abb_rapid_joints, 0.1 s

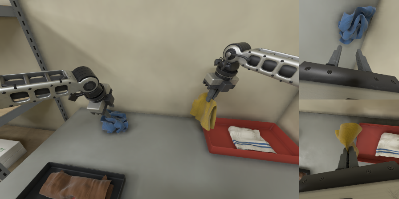R joints 97 48 -91 71 -88 82 19, 579 -320 221, 22 7 -97, 7 -100 -6, 4. L joints 96 32 -101 86 77 -62 -46, 595 120 181, 45 -12 -88, 85 -22 47, 39. Torso joints 417. Base. Head -6 32. Camera 129 -9 513, 85 -8 -52, -10 -100 0
T_ROB_R: MoveAbsJ [96.7,47.9,-90.6,71.0,-88.3,82.4,19.4], vmax, fine, tool0;
T_ROB_R: g_MoveTo 3.5;
T_ROB_L: MoveAbsJ [96.5,31.7,-100.6,85.6,76.9,-61.8,-45.8], vmax, fine, tool0;
T_ROB_L: g_MoveTo 39.5;
Set_torso [416.9];
Set_base [0.0,0.0,0.0];
Set_head [-5.7,31.6];

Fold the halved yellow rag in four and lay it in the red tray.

T_ROB_R: MoveAbsJ [97.5,47.3,-92.6,72.1,-86.4,80.9,27.5], vmax, fine, tool0;
T_ROB_L: MoveAbsJ [96.4,31.7,-100.6,85.6,76.9,-61.8,-45.8], vmax, fine, tool0;
